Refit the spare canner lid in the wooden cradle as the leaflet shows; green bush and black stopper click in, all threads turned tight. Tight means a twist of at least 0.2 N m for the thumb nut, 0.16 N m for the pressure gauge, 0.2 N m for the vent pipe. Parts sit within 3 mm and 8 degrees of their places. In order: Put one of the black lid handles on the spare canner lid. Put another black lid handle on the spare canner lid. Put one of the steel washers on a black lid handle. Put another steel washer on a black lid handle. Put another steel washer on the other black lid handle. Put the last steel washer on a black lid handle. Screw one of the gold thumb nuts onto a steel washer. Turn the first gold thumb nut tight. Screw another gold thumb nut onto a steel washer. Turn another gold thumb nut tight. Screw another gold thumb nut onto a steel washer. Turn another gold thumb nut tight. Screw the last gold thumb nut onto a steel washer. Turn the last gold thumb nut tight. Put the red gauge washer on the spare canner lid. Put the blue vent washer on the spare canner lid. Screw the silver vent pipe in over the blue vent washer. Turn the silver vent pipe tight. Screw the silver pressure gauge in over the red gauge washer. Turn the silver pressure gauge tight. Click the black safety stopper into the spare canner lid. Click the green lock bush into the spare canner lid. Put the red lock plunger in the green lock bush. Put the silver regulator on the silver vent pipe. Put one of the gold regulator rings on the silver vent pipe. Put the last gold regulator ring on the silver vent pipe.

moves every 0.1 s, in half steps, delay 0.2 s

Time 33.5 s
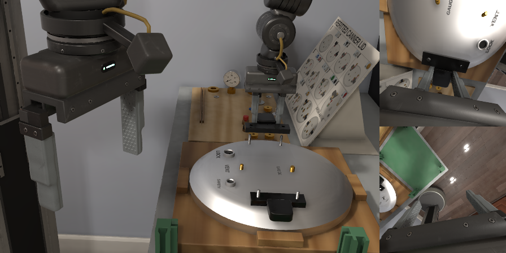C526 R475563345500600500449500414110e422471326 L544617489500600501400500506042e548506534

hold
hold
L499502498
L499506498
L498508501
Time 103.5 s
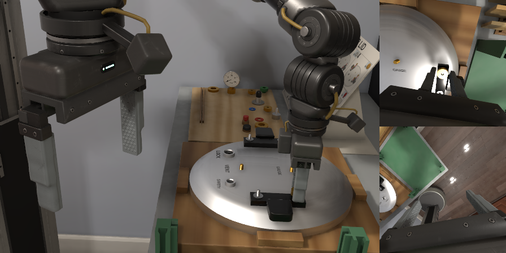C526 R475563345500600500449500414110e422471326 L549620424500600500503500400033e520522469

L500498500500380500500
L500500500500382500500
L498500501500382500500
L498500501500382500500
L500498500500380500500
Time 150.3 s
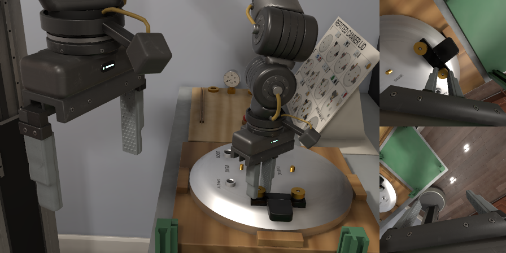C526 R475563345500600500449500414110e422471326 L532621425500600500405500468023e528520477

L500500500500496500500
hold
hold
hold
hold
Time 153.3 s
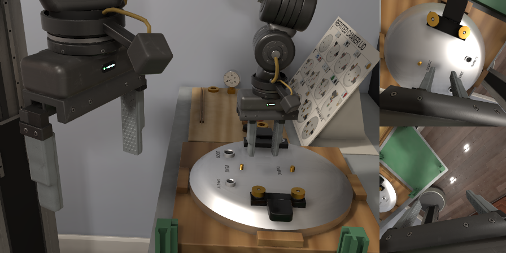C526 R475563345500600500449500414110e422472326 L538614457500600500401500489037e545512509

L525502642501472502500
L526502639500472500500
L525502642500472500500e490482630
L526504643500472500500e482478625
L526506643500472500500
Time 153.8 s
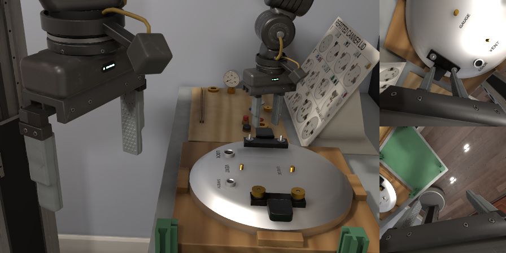C526 R475563345500600500449500414110e422471326 L545614496500600500407500463037e546509542

L525508642500472500500
L527510640500474500500
L526514639500474500500
L525518637500472500500
L525524637500472500500
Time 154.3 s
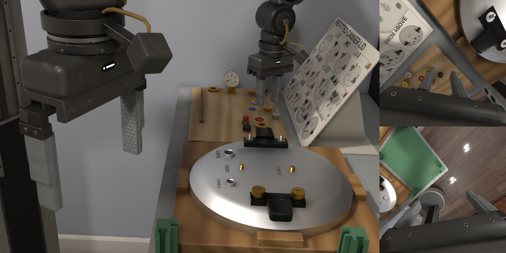C526 R475563345500600500449500414110e422471326 L551616527500600500417500444037e538505571

L526530639500472500500
L524536628500474500500
L522540618502476499500e480506524
L517542593502480499500e491514505
L512542563500486500500
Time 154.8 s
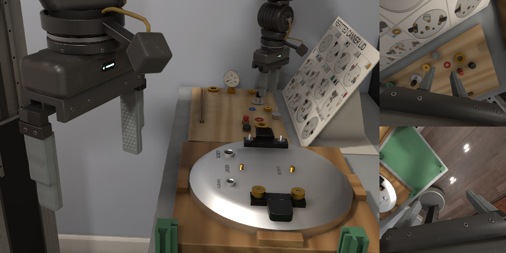C526 R475563345500600500449500414110e422472326 L558624560500600500432500427037e530505583

L506534534500492500500
L501526513
hold
L499504498
hold
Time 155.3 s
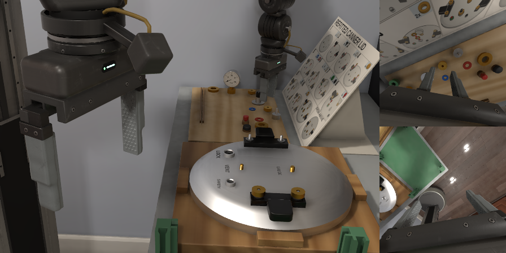C526 R475563345500600500449500414110e422471326 L559632568499600500437500422037e529509582

hold
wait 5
L503514498
L508528498
L508532498
L504526500
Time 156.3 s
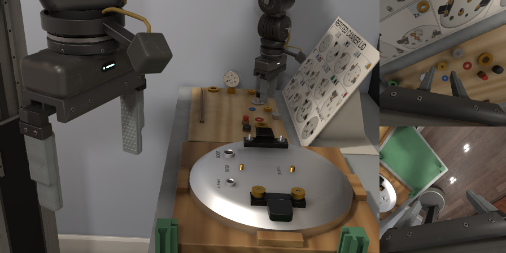C526 R475563345500600500449500414110e422471326 L560634568500600500437500422037e530511580

L500522500
L497518499
L500510500
L500504500
hold
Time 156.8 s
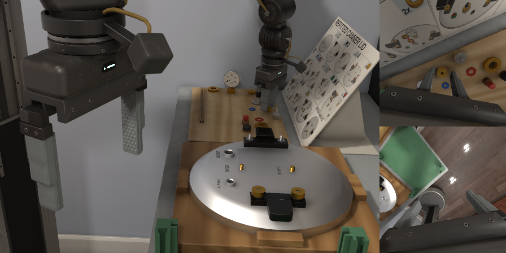C526 R475563345500600500449500414110e422471326 L560640568500600500437500422037e530516576

L500500500500500500478
hold
hold
hold
hold
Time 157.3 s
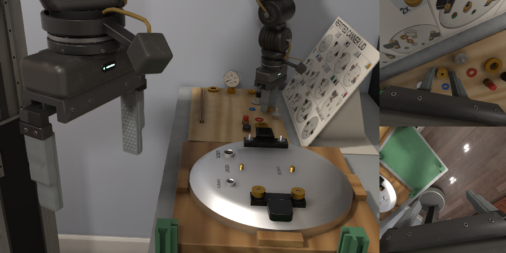C526 R475563345500600500449500414110e422471326 L560640568500600500437500422025e530516576

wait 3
L500488500500496500500
L500472500499486498500
L499456491499466498500
L498448478500446500500
L496450451501426502500
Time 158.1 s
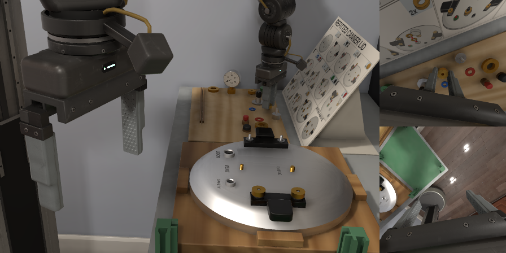C526 R475563345500600500449500414110e422471326 L560635567500600500446500416025e530512580

L493456427500412500500
L492464409500404500500
L493468404500400500500
L494470401498398501500e518506472
L492470402498398501500e521508466
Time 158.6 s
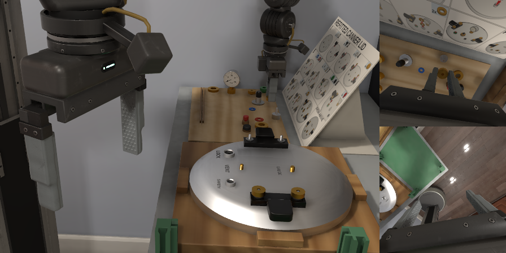C526 R475563345500600500449500414110e422471326 L559624547501600500526500403025e530509580

L492468402500398500500e523510460
L490468403501398502500
L492470402500398500500
L491470400500396500500
L490470403500398500500
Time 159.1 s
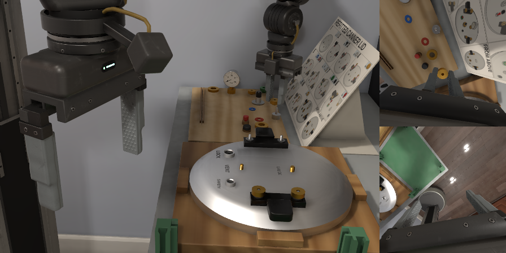C526 R475563345500600500449500414110e422471326 L557617525501600500587499451025e535512571

L491470405498398501500
L492470402498398501500
L492470402500396500500e524510424
L491470400501396502500e531492413
L490474403501400502500e535472411
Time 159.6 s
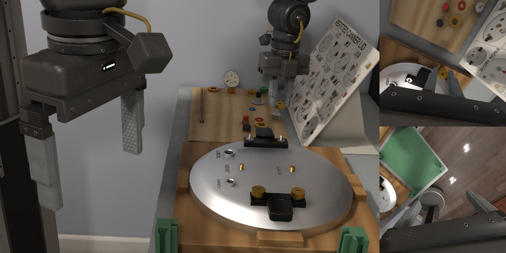C526 R475563345500600500449500414110e422471326 L555609501501600500594499535025e540517555

L494486413500412500500e526480416
L495500430500430500500e513496433
L497514460500458500500e502510461
L498520485
L499516498
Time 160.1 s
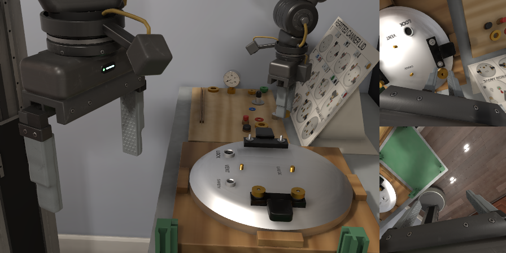C526 R475563345500600500449500414110e422471326 L553607482500600501552500585025e545514537

hold
hold
hold
hold
hold
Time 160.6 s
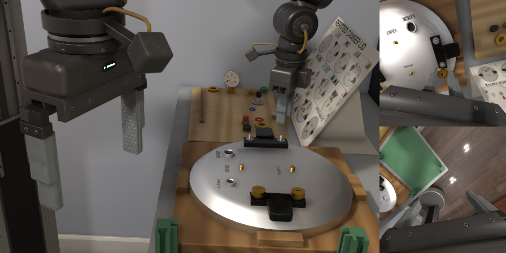C526 R475563345500600500449500414110e422471326 L553609482500600500551500586025e545516536

hold
L498516501
L498530501
L497536499
L500532500
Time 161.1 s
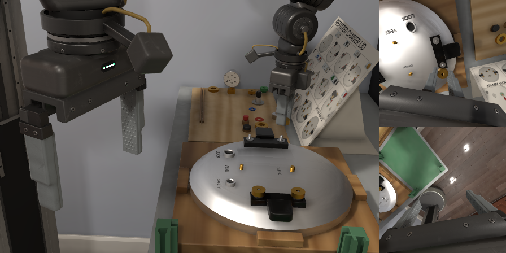C526 R475563345500600500449500414110e422472326 L553613482500600500551500586025e544517536

L498518501
hold
L498500501
hold
hold
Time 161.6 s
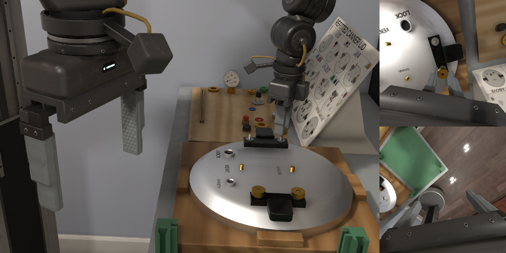C526 R475563345500600500449500414110e422471326 L552616482500600500551500586025e543520535

L500502500
L500506500498500501500
L500510500
L500510500
L500510500
L500510500
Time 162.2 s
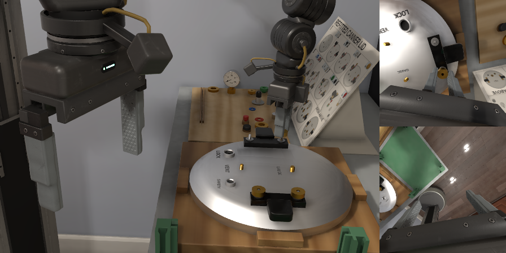C526 R475563345500600500449500414110e422472326 L552618482500600500551501586025e543521535

L500510500
hold
L500500500
hold
hold
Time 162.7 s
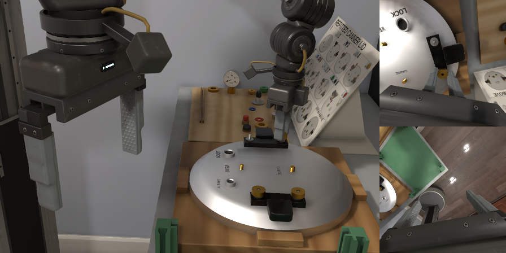C526 R475563345500600500449500414110e422471326 L553620482500600500551500586025e543521535

hold
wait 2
L499500498500522500500
L499500498500548500500
L499500498500580500500
L499500498500604500500
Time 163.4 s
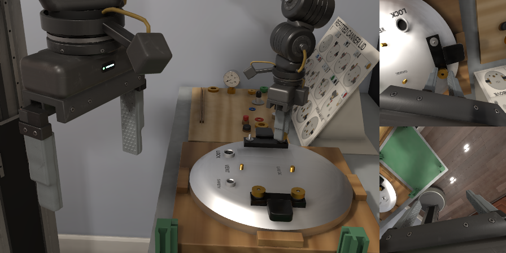C526 R475563345500600500449500414110e422471326 L553620482500600500559500581025e543521534

L499500498500616500500e511478487
L501500497500620500500
L501500497500620500500
L501500497499612498500e511474484
L501500497499588498500
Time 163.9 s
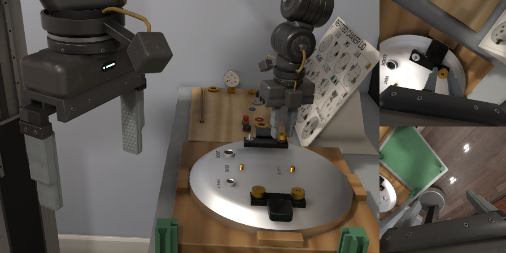C526 R475563345500600500449500414110e422471326 L553620482500600500600500492025e545516532

L499500498500560500500
L499500498500544500500
L499500498500540500500
L499500498500540500500
L499500498500544500500
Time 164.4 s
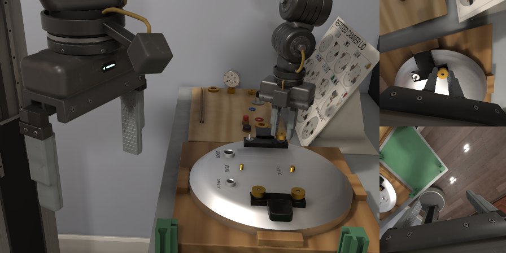C526 R475563345500600500449500414110e422471326 L553620482500600500583500444025e547512529

L501500497500568500500
L501500497500598500500
L500500496498614501500e508474479
L500500496498618501500
L498500497500620500500e505484485
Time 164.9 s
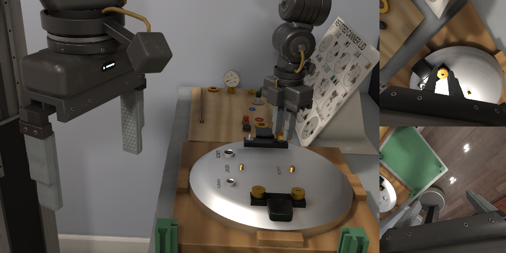C526 R475563345500600500449500414110e422471326 L553620482500600500526500404025e548508526

L498500497499620498500e501500497
L498500497498618501500
L498502497498618501500e499504498
L498502497500618500500
L498502497498618501500e499502503
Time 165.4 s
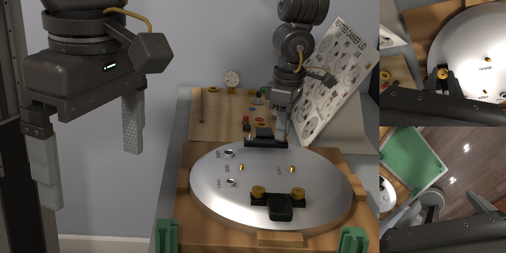C526 R475563345500600500449500414110e422471326 L553620482500600500439500421025e549506524

L498502497498620501500e499502503
L499502498498620501500e499506505
L499502498498620501500e499504503
L499502498500614500500e499504503
L499502498500596500500e499504503
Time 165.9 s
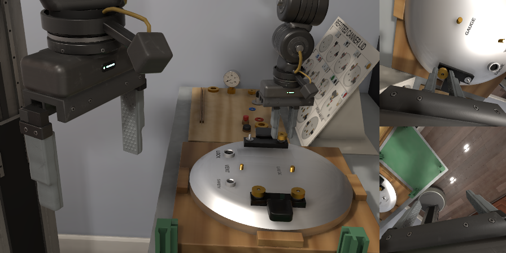C526 R475563345500600500449500414110e422471326 L553620482500600500401500512025e549506524

L499502498500570500500
L499502498498540501500
hold
hold
L499500498500500500500
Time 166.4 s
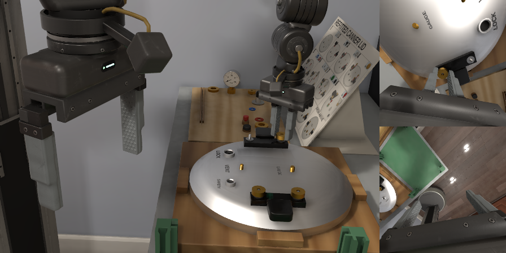C526 R475563345500600500449500414110e422472326 L553620482500600500427500568025e549506524

hold
hold
L500500500
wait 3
L500500500500500500510
L500500500500500500509
hold
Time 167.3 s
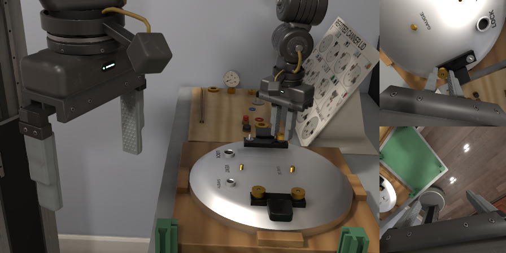C526 R475563345500600500449500414110e422472326 L553620482500600500427500568025e549506524

hold
L500500500500490500500
L500502500500470500500
L500502500500442500500
L500502500500412500500
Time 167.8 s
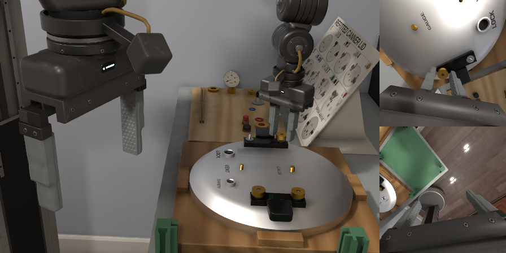C526 R475563345500600500449500414110e422472326 L553620481500600500424500565034e549506525

L501500502500392500500
L501500502500384500500
L500500500500380500500
L500500500500380500500
L500500500500380500500
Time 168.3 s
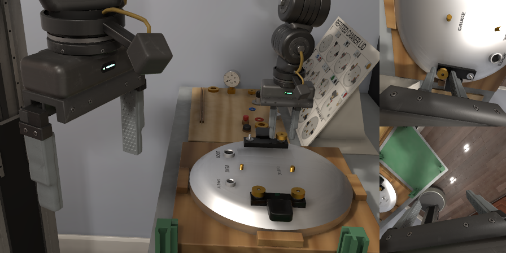C526 R475563345500600500449500414110e422472326 L553620482500600500401500490034e547512529

L500500500500382500500
L500500500500382500500e493518511
L498500501500382500500
L500500500500382500500
L500500500500382500500
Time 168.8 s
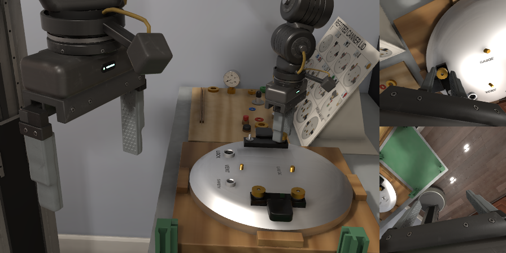C526 R475563345500600500449500414110e422472326 L553620482500600500467500406034e545518533

L500500500500382500500
L498500501500382500500
L500500500500382500500
L500500500500380500500
L500500500500380500500
